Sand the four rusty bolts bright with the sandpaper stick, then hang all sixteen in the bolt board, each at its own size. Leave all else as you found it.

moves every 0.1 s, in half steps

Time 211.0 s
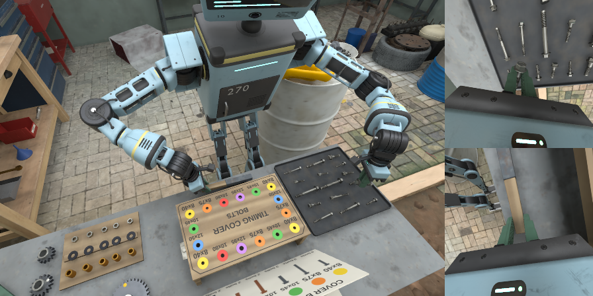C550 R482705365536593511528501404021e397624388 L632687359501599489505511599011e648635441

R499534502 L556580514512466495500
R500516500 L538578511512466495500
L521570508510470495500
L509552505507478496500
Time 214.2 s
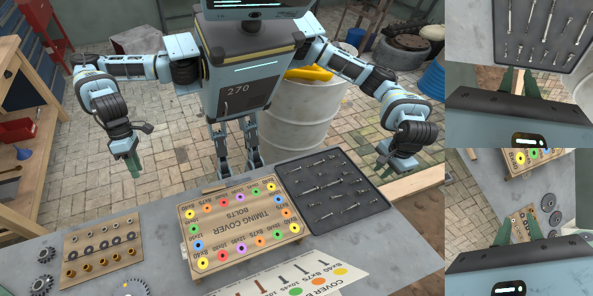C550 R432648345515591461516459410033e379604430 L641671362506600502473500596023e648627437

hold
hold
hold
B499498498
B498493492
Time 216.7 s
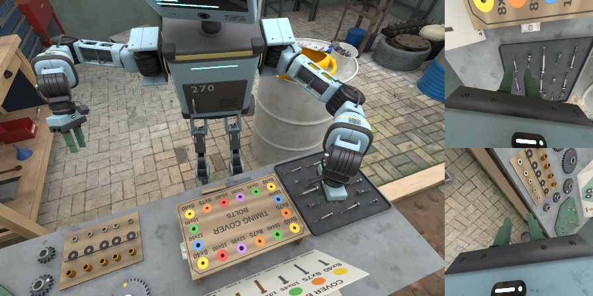C550 R374648370505591458494459409033e344604466 L582670336506600500497500600023e607627407

L528454527501498498500
L549452547502496494500e545470538
L566466567501494490500e557466554
L573486579502492486517
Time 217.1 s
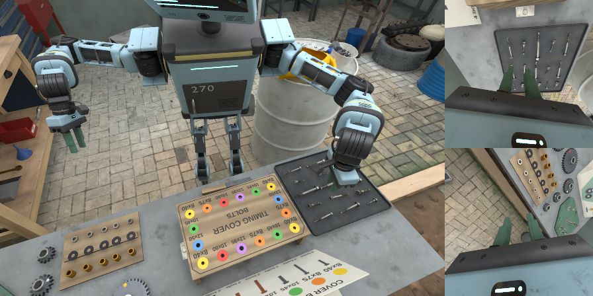C550 R374648370505591458494459409033e344604466 L591661346511599501495500600023e616621415

L574502584504490485500
L569516585505488483500
L565526585505488483500
L562534587505490483500
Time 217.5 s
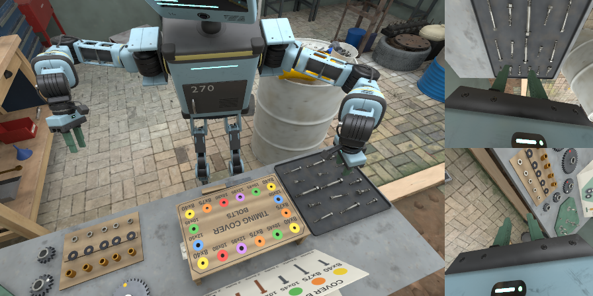C550 R374648370505591458494459409033e344604466 L606664364523597505486499599040e626620431

L556542587503490482500
L548550587503490484500
L540556585504490485500
L534562583505488483500
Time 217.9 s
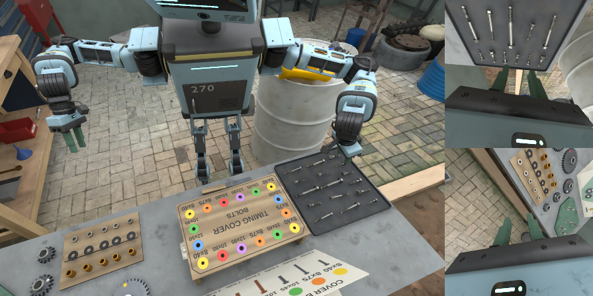C550 R374647371505591458494459409033e344604466 L617675383534593509479498598040e632620447

L523570579503488482500
L513574577503490482500
L506568566503490484500
L499560554502490486500
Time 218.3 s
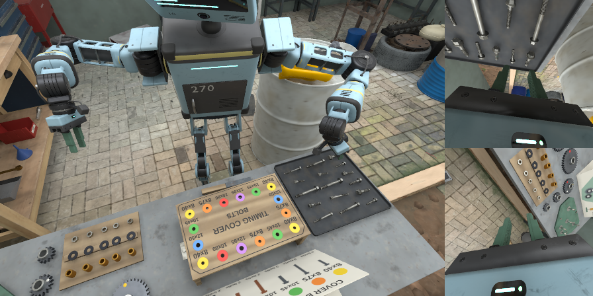C550 R374647371505591458494459409033e344604466 L621690399545588515470499595040e634622455

L496544536503494488500
L496528522502496492500
L497512510
hold
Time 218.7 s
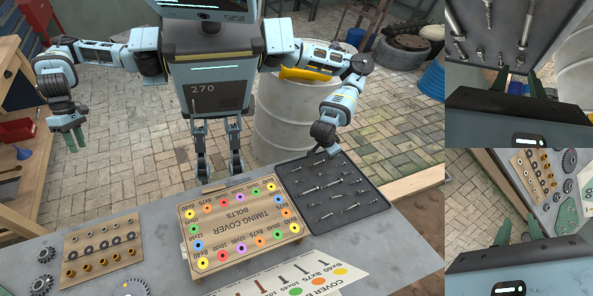C550 R374648370505591458494459409033e344604466 L620697405550585518467500594040e633624455

hold
hold
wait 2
L502516501
L505530504
